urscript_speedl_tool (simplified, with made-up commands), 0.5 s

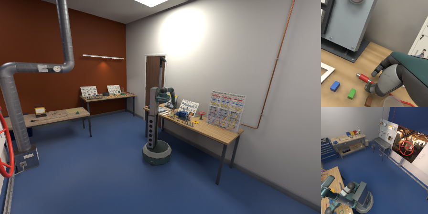R 350 888 2865, -23 94 26, 79 2 62, 13, tips 15 27 125, 15 67 125, 6 44 74. Base. Camera 1711, 2 28 96, 100 -5 0

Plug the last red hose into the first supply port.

speedl(in_tool([-0.025, 0.019, 0.043, 0.00, 0.00, 0.01]), a=5)
rq_move(219)
set_thumb([0.000, 0.000, 0.000])
set_index([0.000, 0.000, 0.000])
set_middle([0.000, 0.000, 0.000])
set_base([0.000, 0.000, 0.000])
